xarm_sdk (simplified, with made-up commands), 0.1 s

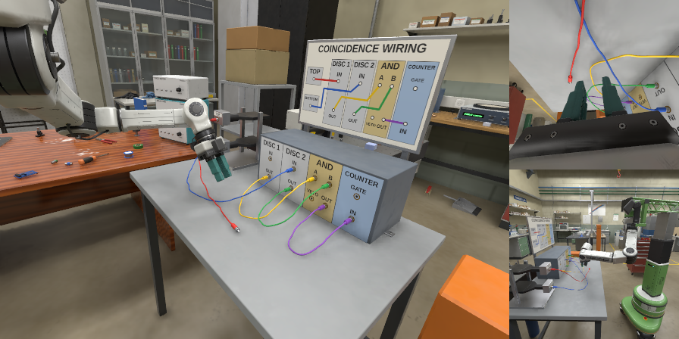R 779 -52 114, 0 -53 -85, 100 -1 0, 28. Base. Camera 186 -531 457, 79 48 -39, 54 -84 5
arm.set_servo_cartesian([778.7, -52.4, 113.5, 179.7, 31.7, 89.4])
arm.set_gripper_position(251)
base.move(0.0, 0.0, 0.0)

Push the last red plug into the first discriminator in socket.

arm.set_servo_cartesian([750.6, -88.1, 92.2, 180.3, 31.5, 80.7])
base.move(0.1, 0.0, 0.0)
